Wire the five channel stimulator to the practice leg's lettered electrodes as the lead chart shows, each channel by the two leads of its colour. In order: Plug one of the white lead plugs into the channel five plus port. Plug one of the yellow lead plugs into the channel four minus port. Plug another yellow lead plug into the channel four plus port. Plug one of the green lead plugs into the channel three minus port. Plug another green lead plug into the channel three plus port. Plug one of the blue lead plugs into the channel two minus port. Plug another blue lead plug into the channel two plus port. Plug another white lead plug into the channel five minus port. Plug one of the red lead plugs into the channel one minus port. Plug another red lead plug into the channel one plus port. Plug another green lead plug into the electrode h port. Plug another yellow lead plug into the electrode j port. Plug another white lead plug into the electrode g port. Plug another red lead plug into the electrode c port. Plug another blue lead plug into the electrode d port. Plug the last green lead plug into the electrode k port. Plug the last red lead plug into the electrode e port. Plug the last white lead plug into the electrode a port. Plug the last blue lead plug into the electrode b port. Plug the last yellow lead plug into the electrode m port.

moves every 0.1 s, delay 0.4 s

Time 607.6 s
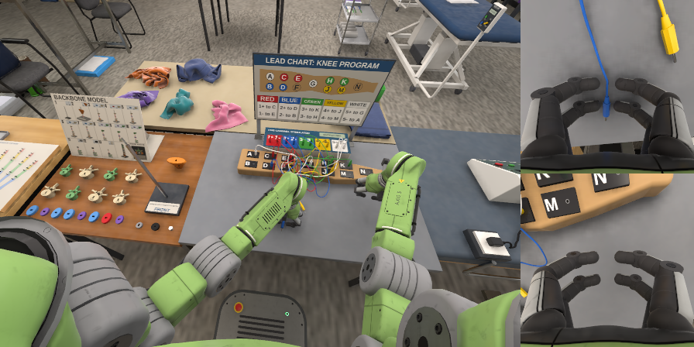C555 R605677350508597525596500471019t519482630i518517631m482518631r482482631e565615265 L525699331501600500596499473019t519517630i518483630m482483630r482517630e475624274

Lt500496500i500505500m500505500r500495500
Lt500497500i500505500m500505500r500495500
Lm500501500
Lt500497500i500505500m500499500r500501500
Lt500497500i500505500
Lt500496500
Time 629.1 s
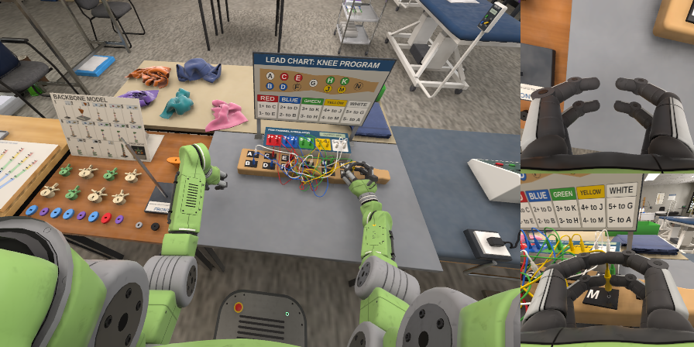C555 R598671380494500600600500506000t518494630i518504629m482510628r482491628e568627263 L454677359499597526600500506019t519518631i518482631m482482631r482518631e453623266

R500501499
R500501499
R499501499
R499501499
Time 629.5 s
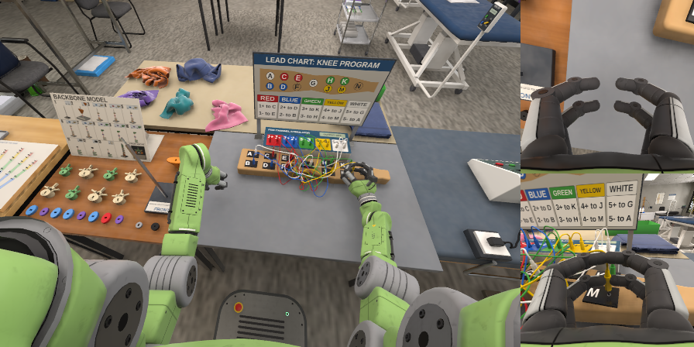C555 R597672380494500600600500506000t518494630i518504629m482510628r482491628e568628264 L454677359499597526600500506019t519518631i518482631m482482631r482518631e453623266

R499501499
R500502499
R500502499e499510498
R500502499
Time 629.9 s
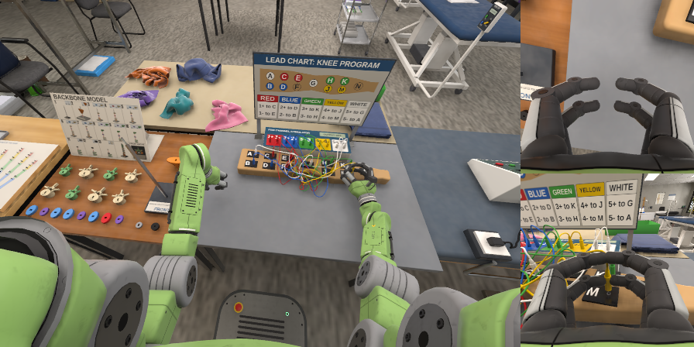C555 R598673380494500600600500506000t518494630i518504629m482510628r482491628e568628264 L454677359499597526600500506019t519518631i518482631m482482631r482518631e454623266

hold
hold
R499506498
R499510497
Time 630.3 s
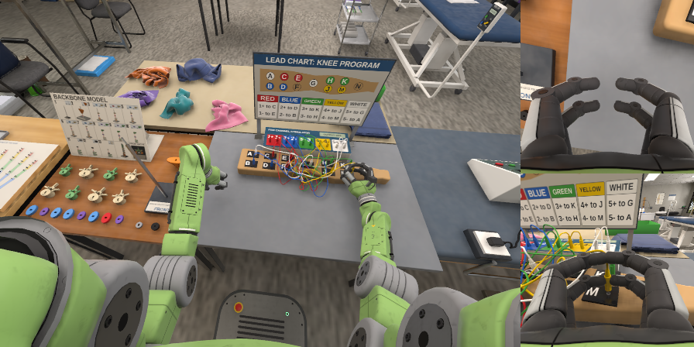C555 R598673380494500600600500506000t518494630i518504629m482510628r482491628e568629264 L454677359499597526600500506019t519518631i518482631m482482631r482518631e454623266

R499512497500500500500
R499512497
R499513496
R499514496
Ri500474478
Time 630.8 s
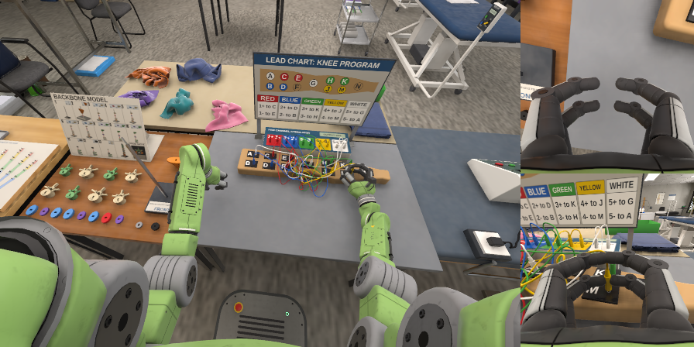C555 R598675380494500600600500506000t518494630i518504629m482510628r482491628e568630264 L454677359499597526600500506019t519518631i518482631m482482631r482518631e454624266

R498509497m500474482
R499505498t501517486
R499500499
R499498500
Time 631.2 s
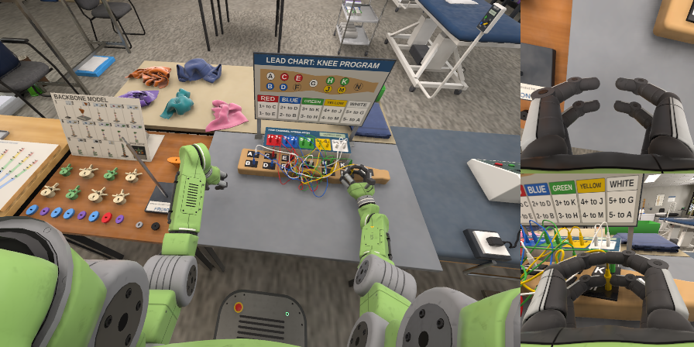C555 R598676381494499600600499506000t518494630i518504629m482510628r482491628e569631266 L454677360499597526600500506019t519518631i518482631m482482631r482518631e454624267

R499497500m500474481
hold
hold
R499497500
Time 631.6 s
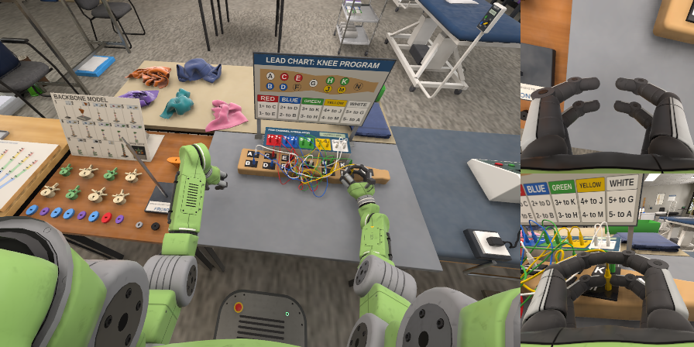C555 R598676380494500600600500506000t518494630i518504629m482510629r482491629e568630265 L454677359499597526600500506019t519518631i518482631m482482631r482518631e454624267

hold
hold
R500499499t500515488i500477481m500477484r500523484 L499491499
R500500499t500505495i500490492m500488493r500512493 L499483499
Rt500493500i500507499m500502500r500497500 L499479499
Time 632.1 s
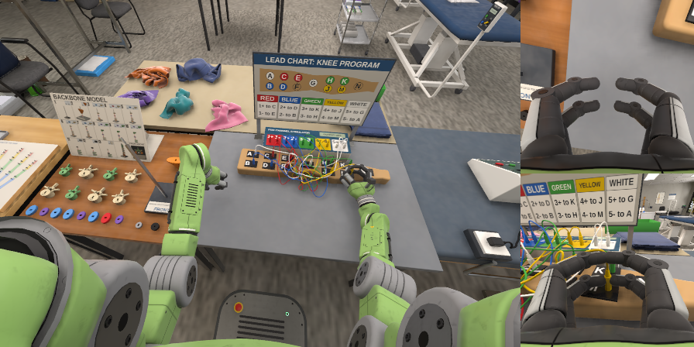C555 R597676380494501600600500506000t519494630i518504629m482510629r482491629e568630264 L454677359499597526600500506019t519518631i518482631m482482631r482518631e453623266

Rt500489502i500513501m500507502r500492502 L500479499
Rt500489502i500514502m500508502r500491502 L500478499
Rt500492501i500509502m500507502 L500478500
R499500496t500494500m500503500r500498500 L500478500
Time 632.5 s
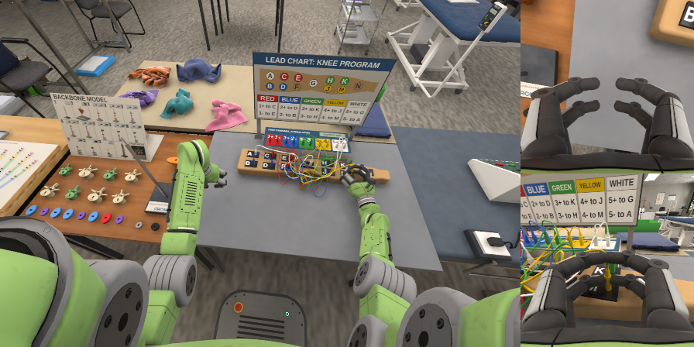C555 R598676380494500600600500506000t518493630i518505629m482511629r482490629e568630264 L454672359499597526600500506019t519518631i518482631m482482631r482518631e453622266

R500498491m500500499 L499479499
R500496485i500499500m500499500 L499479498
R501493479t500500501 L499480499
R501492472t500502500 L500487499e500499506
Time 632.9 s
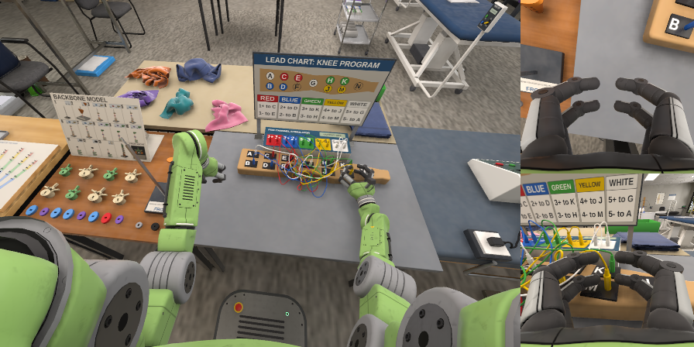C555 R598676380494500600600500506020t518482630i518518631m482518631r482482631e568630264 L454663359499597526600500506019t519518631i518482631m482482631r482518631e453619267

R502491466t500503500 L500495499
R504487465500498500500
R507483467501495500500t500502500
R512476474501489500500
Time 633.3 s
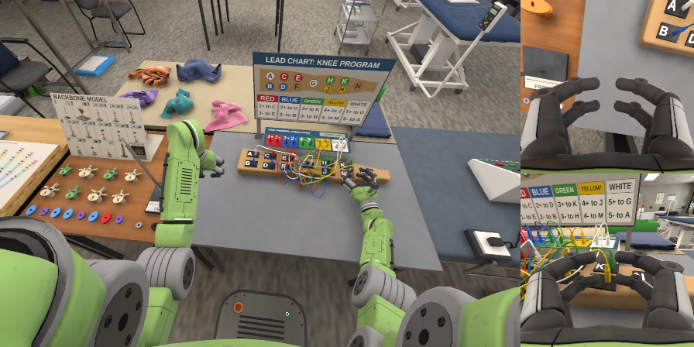C555 R598674373494501600600500506022t518479631i518517631m482518631r482482630e566630259 L454655359499597526600500506019t519518631i518482631m482482631r482518631e454616268

R517471480501484500500
R519471487501482500500
R517475490500483500500
R514479493500487500500
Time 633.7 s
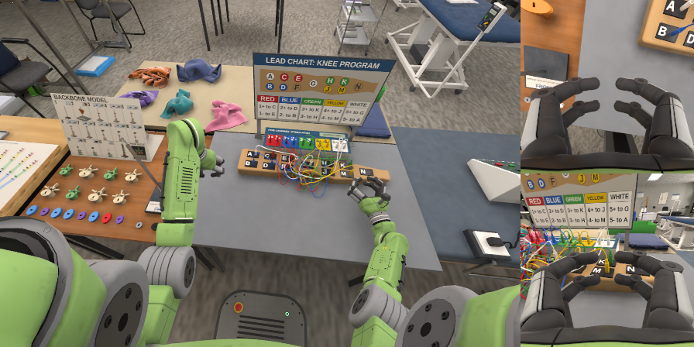C555 R600669359490501599599500510019t518482631i518517631m482518631r482482630e562629249 L454655359499597526600500506019t519518631i518482631m482482631r482518631e454617269

R510484495500490500500
R504491497
R501495498
hold
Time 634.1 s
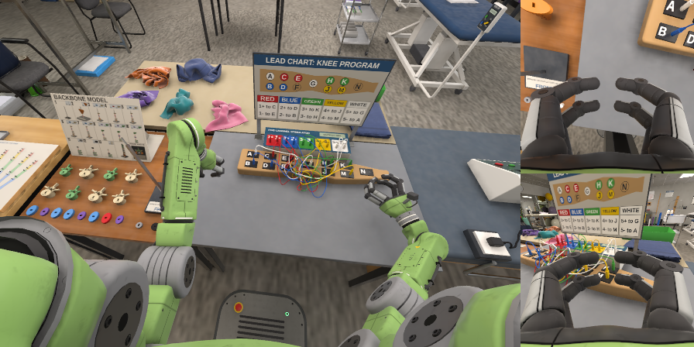C555 R607658354467500594594500533019t518483631i518517631m482518631r482482630e570625252 L454655359499597526600500506019t519518631i518482631m482482631r482518631e453617269

hold
hold
hold
hold
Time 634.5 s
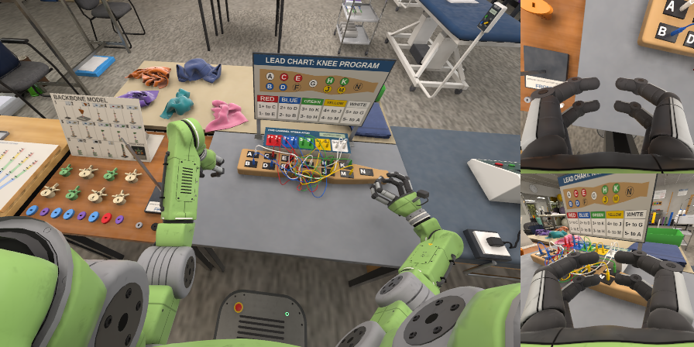C555 R608655353461500592592500539019t518483631i518517631m482518631r482482630e575623254 L454655359499597526600500506019t519518631i518482631m482482631r482518631e453617269

R499499500
hold
hold
hold
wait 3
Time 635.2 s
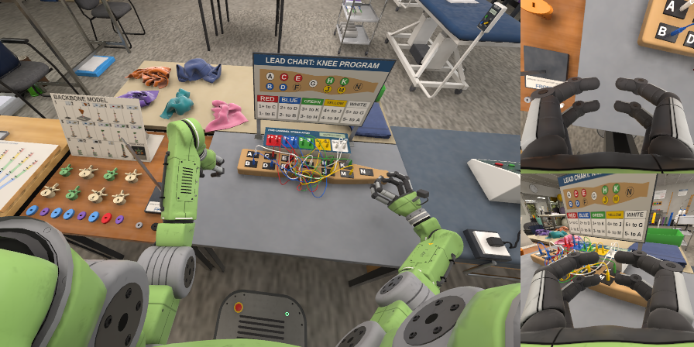C555 R608655353461500592592500539019t518483631i518517631m482518631r482482630e575623254 L454655359499597526600500506019t519518631i518482631m482482631r482518631e453617269

hold
hold
hold
hold
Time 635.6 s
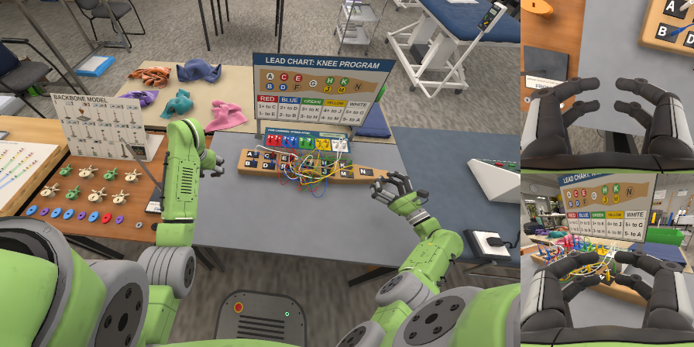C555 R608655353461500592592500539019t518483631i518517631m482518631r482482630e575623254 L454655359499597526600500506019t519518631i518482631m482482631r482518631e453617269

hold
hold
hold
hold
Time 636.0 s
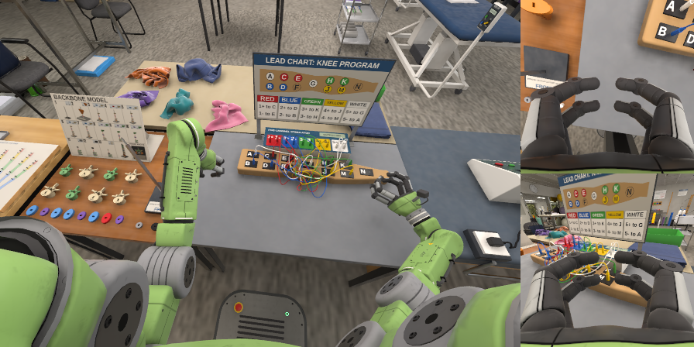C555 R608655353461500592592500539019t518483631i518517631m482518631r482482630e575623254 L454655359499597526600500506019t519518631i518482631m482482631r482518631e453617269

done
